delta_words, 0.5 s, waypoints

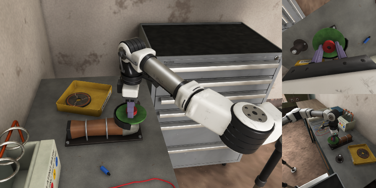R -13 519 628, 0 100 0, -8 0 -100, 39. Base. Camera 625, 2 58 81, 100 -4 0

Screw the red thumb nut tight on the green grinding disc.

R right 0 cw 24 open 15 B500500500
